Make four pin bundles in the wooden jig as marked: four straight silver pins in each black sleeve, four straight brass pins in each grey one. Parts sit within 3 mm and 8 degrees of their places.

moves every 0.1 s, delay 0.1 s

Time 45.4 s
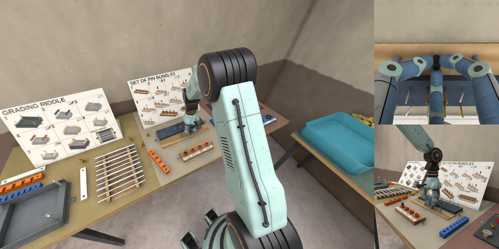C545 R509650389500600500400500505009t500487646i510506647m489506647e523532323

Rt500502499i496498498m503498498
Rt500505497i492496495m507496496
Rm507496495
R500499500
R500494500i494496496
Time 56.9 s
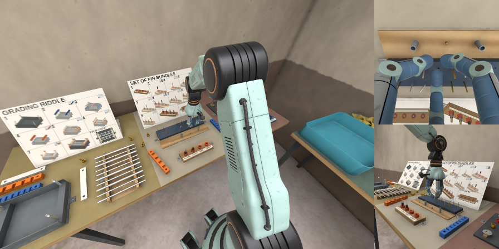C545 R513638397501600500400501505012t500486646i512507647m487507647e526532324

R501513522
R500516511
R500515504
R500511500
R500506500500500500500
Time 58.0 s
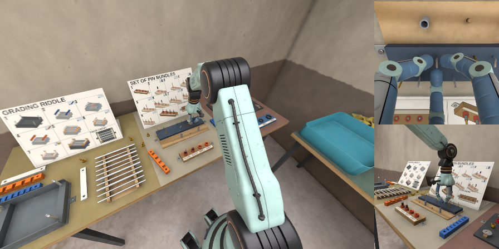C545 R513645405500600500400500505009t500488646i511506647m489506647e526539331

Rt500504500i495497500m505497500
Rt500504500i495497500m505497500
Rt500504501m505497500
R500497500t500502498i496498497m504498497
R500492500t500505496i492496494m508495494
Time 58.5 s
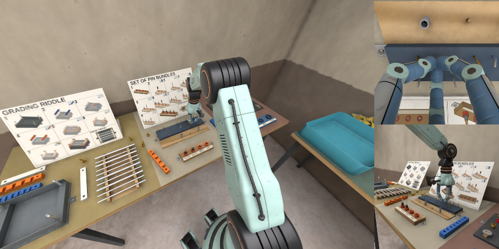C545 R513645405500600500400500505000t500492648i507504648m493504648e526539330

R500484499
R500473498i493496496m506496496
R500468493
R499472484i494496497
R499481473
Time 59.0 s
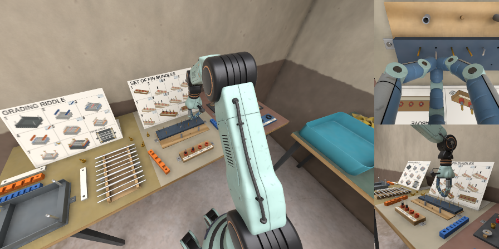C545 R513633403500600500400500505000t500492646i506503646m494504647e526532324

R498490462
R498496456
R498499452
R498501450
R498501451
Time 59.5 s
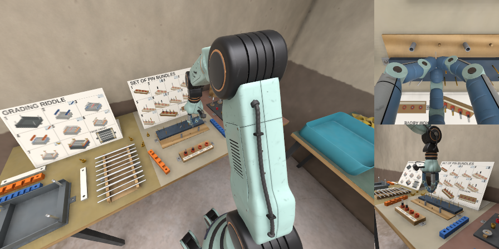C545 R512629381500600501400500505000t500492646i506503647m494504646e528519306

R498501453
R499501458
R499501467
R499500479
R499500489
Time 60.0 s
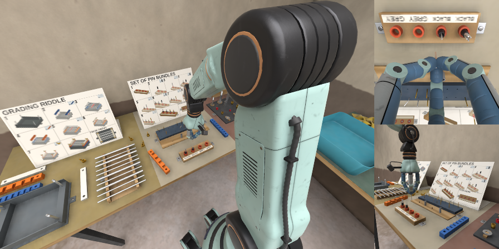C545 R511630359500600501400500505000t500492646i506503647m494504646e530512292

R500501496
hold
hold
hold
R502500496500500501500
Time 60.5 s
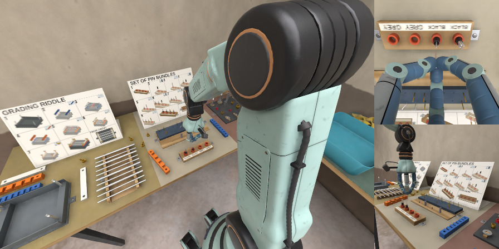C545 R511630357500600500400500505000t500492646i506503647m494504646e530512292

R503501492499500503500
R502504494
R501508498
R500511501
R499512501
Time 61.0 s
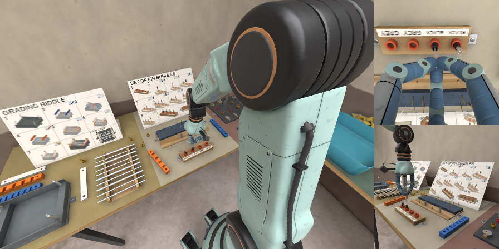C545 R511632355498600499400498505000t500492646i506503647m494504646e530512292

R500511501
R500509500
R500509499
R500510499
R500507500501500500500
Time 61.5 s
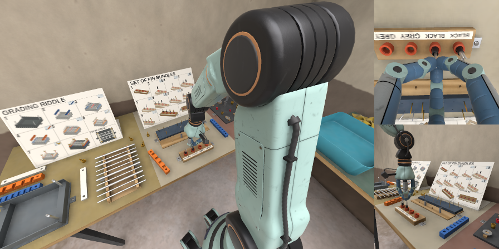C545 R511638355498600499400498505000t500492646i506503647m494504646e529514296

hold
hold
hold
Rt500503498i495497497m505497497
R500498500t500501499i498499499m502499499
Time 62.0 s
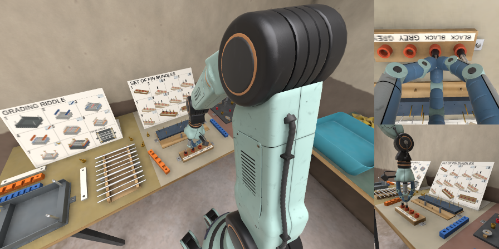C545 R511639355498600500400498505000t500492646i506503647m494504646e529514296

R500494501t500499500i501501500m499501500
R499491504t500497500i503502500m497502500
R498493514500501500500t500495500i504503500m496503500
R496497525499503499500t500494500i506503500m495503500
R493500539499504499500t500497500
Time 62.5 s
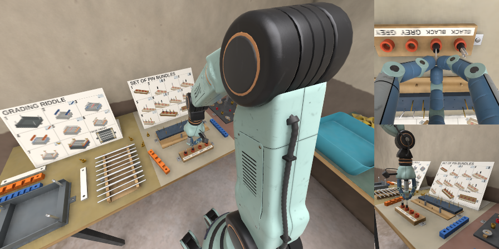C545 R511636359498600500400498506007t500487646i509505647m490506647e528515298

R490501549500504500500i502502500
R490502554501505500500i501501500
R490502555501505499500
R490502555501505499500t500500501
R490502555501505500500
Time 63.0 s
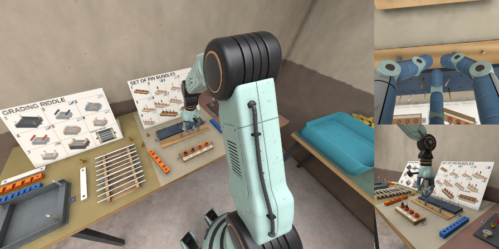C545 R506637386499600499401500515013t500485646i513507647m487507647e524527318

R491502552501505500500
R492504546501504500500
R494510532501503500500
R496516519
R498517509
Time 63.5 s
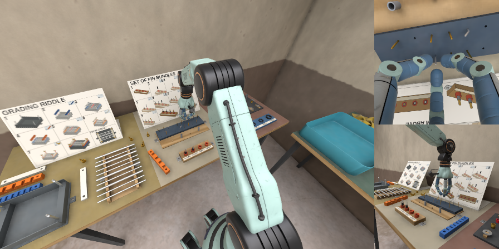C545 R502640409500600499402500522014t500485647i513508647m487508647e521543333

R499515503
R500509500
hold
hold
hold
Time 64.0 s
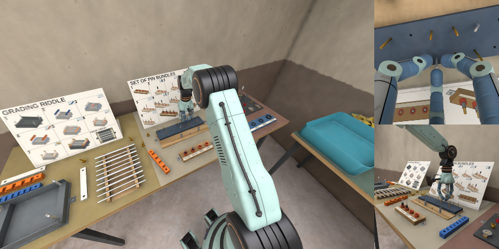C545 R502645411500600500402500522014t500485647i513508647m487508647e521545334

Rt500506500i496497500m504497500
hold
Rt500506500i495497500m505497500
Rt500506500i495497500m505497500
R500499500i495497500m505497500
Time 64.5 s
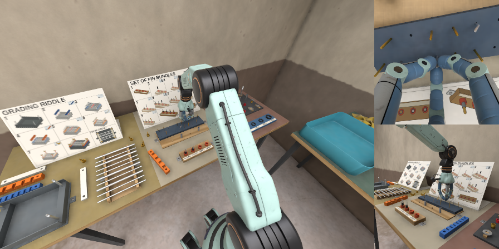C545 R502645411500600500402500522001t500492647i508504647m492504647e521545334

R500494500t500502499i498499499m502499499
R500487499t500505496i493497495m507497495
R501475498t500506496i492496494m508496494
R501468494t500505497
R503469485500499500500
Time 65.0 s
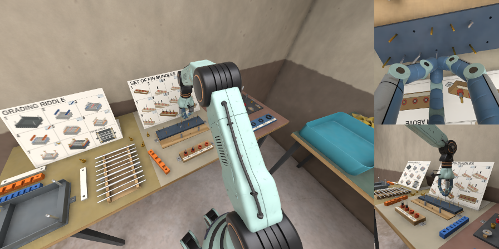C545 R502635410500600500402500522000t500494646i507504646m493504646e522540330

R504477475500498500500i493497496m507497496
R506487462500496499500
R508496453499495499500
R509500448499495500500
R509501447499495500500
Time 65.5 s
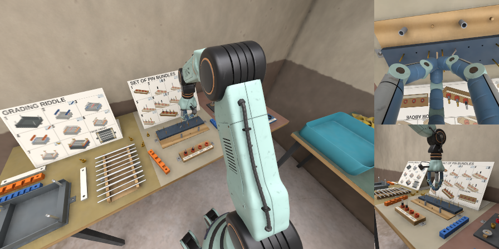C545 R505629389500600501401500515000t500494646i507504646m493504646e525524314

R509500447499495500500
R509500449499495500500
R509501452499496500500
R508501457499496499500
R505501469
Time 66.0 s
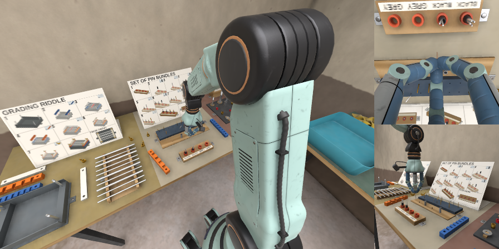C545 R510629362500600501400500507000t500494646i507504646m493504646e529513295

R503500482499498500500
R501500493
hold
hold
R500500500
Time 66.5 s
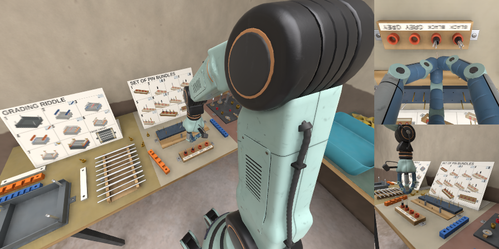C545 R511629357500600500400500505000t500494646i507504646m493504646e530512292

R501500499
R503501496500500501500
R505502493500500502500
R504505494
R501508497
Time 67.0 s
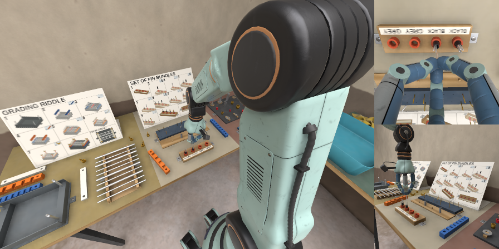C545 R512631355498600500400498505000t500494646i507504646m493504646e530512290

R499511501
R500511502
R500511501
R500510500
R500510499501500500500
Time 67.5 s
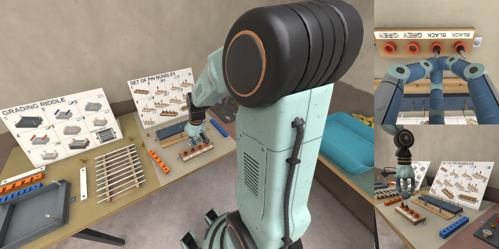C545 R512636355498600500400498505000t500494646i507504646m493504646e529513294

R500510499
R500506499
R500502500
hold
hold
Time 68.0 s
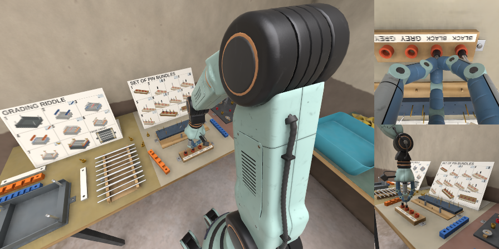C545 R512639355498600501400498505000t500494646i507504646m493504646e529514295

hold
R500499500t500502499i496499498m504498498
R500498500t500499500i499500500m501500500
R500495501t500498500i502501500m498501500
R500492504t500496500i504502500m496502500
R500492512500499500500t500493500i506503500m494503500
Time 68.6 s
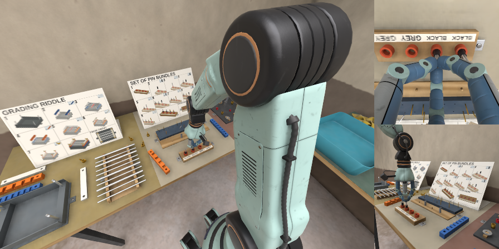C545 R512637355498600500400498505002t500492646i509505647m492505647e529513295

R501495522500498500500i504503500m496503500
R502499536500497500500i502501500
R502501546500497500500
R502502551500496499500
R502502552500496499500
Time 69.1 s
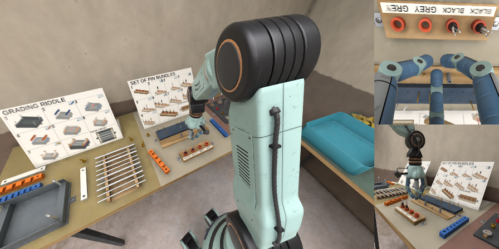C545 R513636372498600500400498500013t500486646i513507646m487508646e528520308

R502502554501496499500
R502502553501496500500
R502502553501495500500
R502502552501495499500
R503502547501496499500
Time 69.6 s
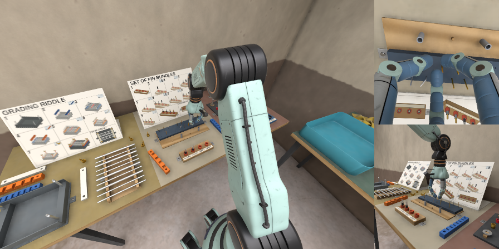C545 R514637401500600499400499492013t500486646i513507646m487508646e527535327

R502503540501497500500
R501510528
R500516516501499500500
R500517507
R500515502
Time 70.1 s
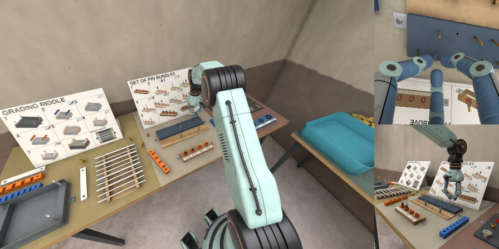C545 R515642417500600499401500488013t500486646i513507646m487508647e527547338

R500508500
hold
hold
Rt500505500i496498500m504497500
hold
Rt500505500i496498500m504497500
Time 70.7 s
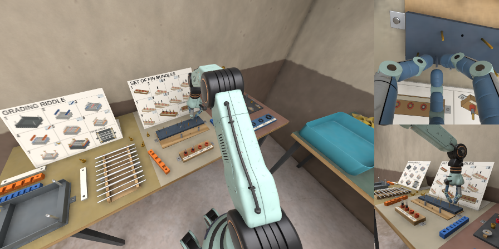C545 R515645417500600500401500488009t500488647i511506647m489507647e527548338

Rt500505500i495498500m505498500
Rt500505500i496498500m505498500
Rt500504500i495497500m505497500
Rt500502498i496498497m504498497
Rt500505496i492495494m508495494
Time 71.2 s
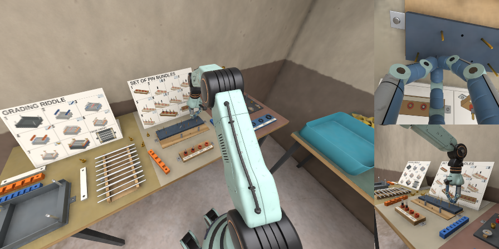C545 R515645417500600500401500488000t500494647i507504648m493504648e527548338

R500500500
R500495500i493497496m507496496
R500488500
R500477499
R500468496m507497496
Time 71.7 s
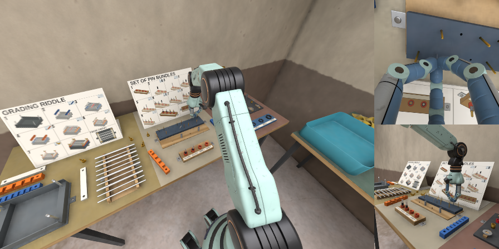C545 R515642417500600500401500488000t500494646i507504646m493504647e527546336

R499469488
R499476478500501500500
R498486466500503500500
R497493457499505500500
R496498452499505500500
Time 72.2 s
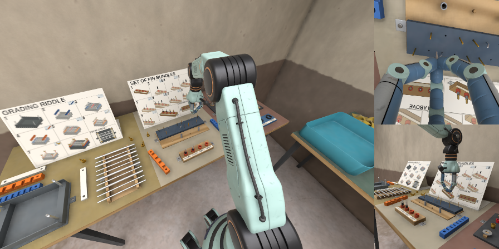C545 R514629406500600501400500491000t500494646i507504646m493504646e527531324

R496500450499504500500
R497501449499504500500
R497501449499504500500
R497501450499504500500
R496501450499504500500
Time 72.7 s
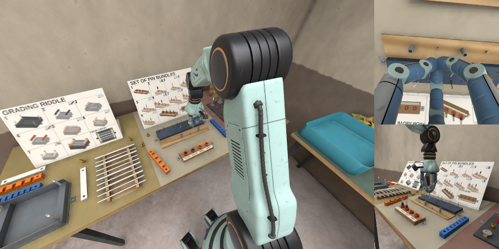C545 R512629379500600501400500499000t500494646i507504646m493504646e528518304

R497501454499504500500
R498500460499503500500
R498500472499502500500
R498500483
R499500493499501500500
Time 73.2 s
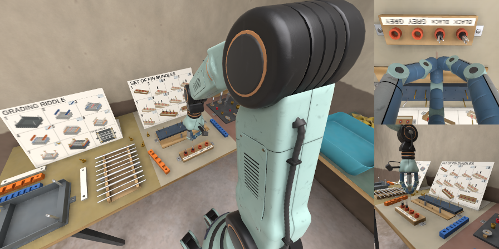C545 R511629358500600501400500504000t500494646i507504646m493504646e530512292

hold
hold
hold
R503501496501500501500
R506502492501500503500
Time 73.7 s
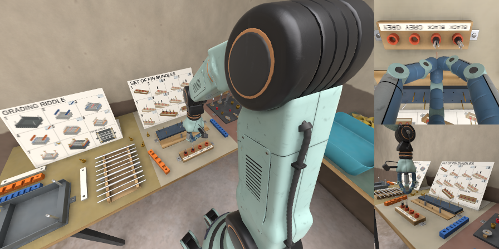C545 R511629357500600500400500505000t500494646i507504646m493504646e530512291

R505505493
R502509497
R500512500
R499510501
R499507501t500504498
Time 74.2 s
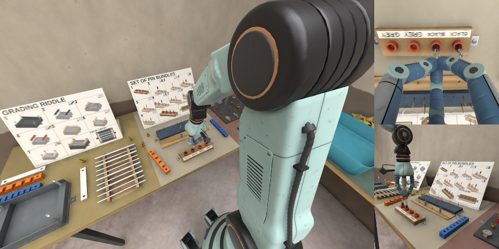C545 R512634355497600501400497505000t500494646i507504646m493504646e530512292

R499504501
R500505501
R500506501
R500509500
R500510499
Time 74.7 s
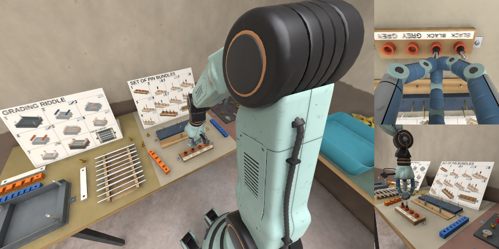C545 R512637355497600501400497505000t500494646i507504646m493504646e529513294

hold
R501502500
hold
hold
hold
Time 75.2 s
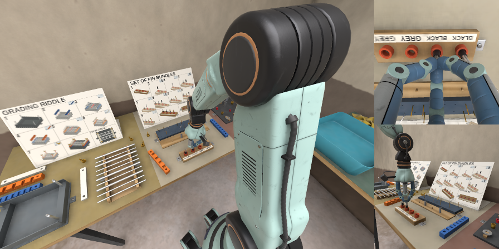C545 R512639355497600501400497505000t500494646i507504646m493504646e529514295

Rt500503499i495498498m506497497
R499498500t500501500i498499499m502499499
R499494500t500499500i501500500m499501500
R499490502t500497500i503502500m497502500
R495490508t500495500i504503500m496502500
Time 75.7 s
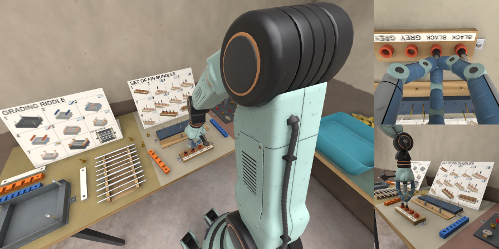C545 R512637355497600501400497505001t500492647i508504647m492505647e529513294

R490493516t500488500i510506500m491505500
R483499527500500499500t500490500i508504500
R477504536i505503500
R474506541500500499500
R475506540500500499500
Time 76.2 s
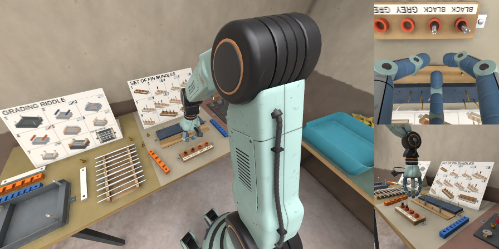C545 R504636368499600500400499505022t500481646i517510647m483509647e524519305

R480506533500500499500
R486506523
R492508513
R496509505
R499506501
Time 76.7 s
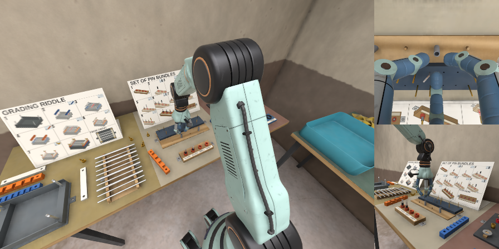C545 R496640382500600500400500505023t500480647i517510647m483510647e520527315

hold
hold
hold
R500505500
R500510500
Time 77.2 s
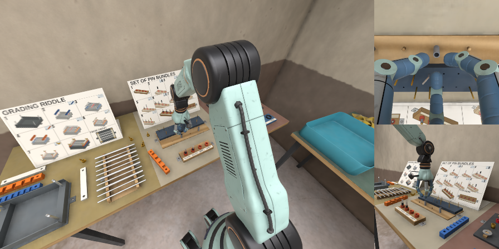C545 R496641382500600500400500505023t500480647i517510647m483510647e520527315

R500515500
R500517500
R500516500
R500512500
R500506500
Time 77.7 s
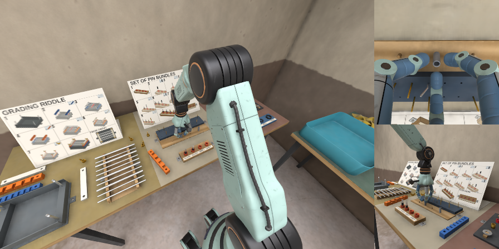C545 R496649382500600500400500505023t500480647i517510647m483510647e518530319

hold
R500500500
hold
Rt500505500i496497500m505498500
hold
Rt500505500i496497500m505497500
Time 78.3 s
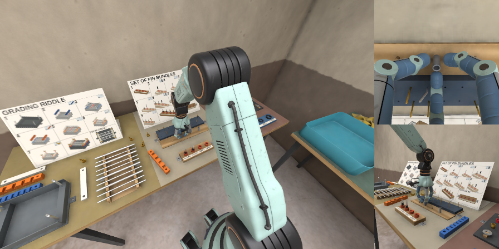C545 R496650382500600500400500505017t500484647i514508647m486509647e518530319

Rt500505500i495498500m505497500
Rt500505500i495498500m505497500
Rt500505500i495497500m505497500
Rt500501500i498499499m502498499
Rt500504498i494496496m506496496
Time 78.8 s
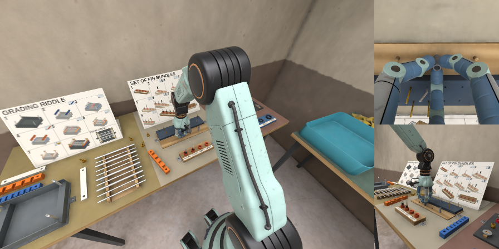C545 R496650382500600500400500505008t500489647i511506648m490506648e518530319

R500499500t500505497i492495495m508495495
R500494500i493496496
R500488500m507497496
R502480498t500505497
R506476495
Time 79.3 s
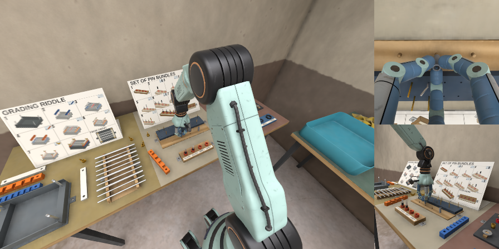C545 R496645381500600500400500505006t500489647i510506647m490505647e519528316

R515482489
R524491482
R533496475
R538499471
R537501472
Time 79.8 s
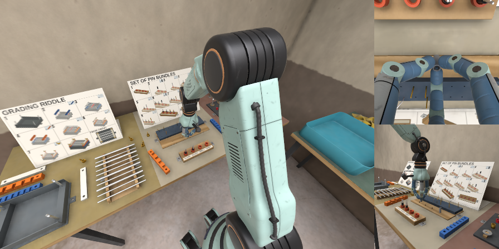C545 R510639371499600501400499505006t500489646i510506647m490506647e526519306

R532502476
R522504484
R511506492
R504504497
R501502499500500499500
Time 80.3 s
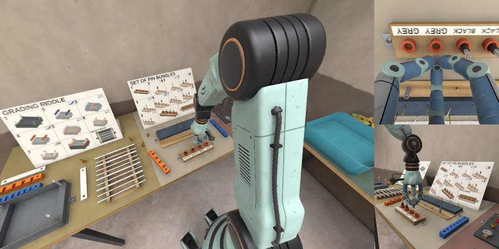C545 R520641363499600500400499505006t500489646i510506647m490506647e530516302

R500500500500500499500
hold
R500500500
R502502496
R504504493500500501500
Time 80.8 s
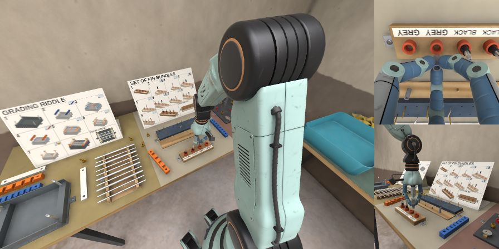C545 R520642362500600500400500505006t500489646i510506647m490506647e530516302

R504508494
R502510497
R500510499
R500509499
R500506500
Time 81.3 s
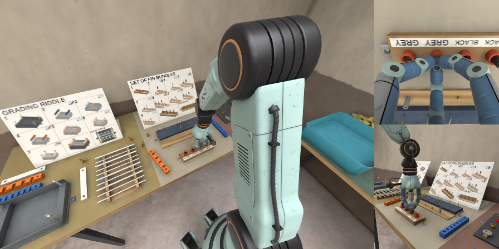C545 R521646360499600500400499505006t500489646i510506647m490506647e529517304

hold
hold
Rt500504498i495497497m505497497
Rt500501499i498499499m502499499
Rt500499500i501501500m499501500
Rt500497500i503502500m497502500
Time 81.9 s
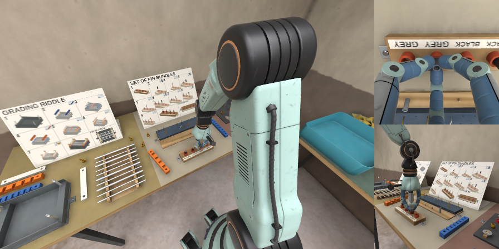C545 R521647361499600500400499505007t500488646i510506646m490506647e529518304

Rt500496500i504502500m496502500
Ri503502500
hold
Ri501501500m499501500
R500499500
R500494500
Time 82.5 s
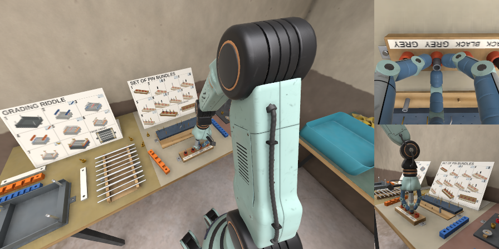C545 R521647360499600500400499505016t500484646i514508646m486508647e529518304

R499488500
R496482502
R490479504
R479483510
R469491515
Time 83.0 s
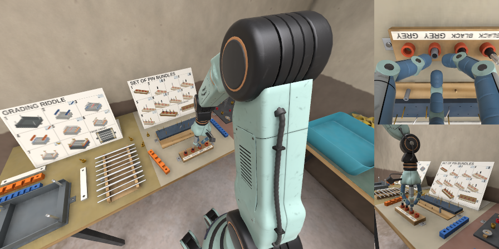C545 R518639362499600500400499505017t500484646i514508646m486508647e529516300

R461497520
R456500522
R454501522
R454501522
R453500522
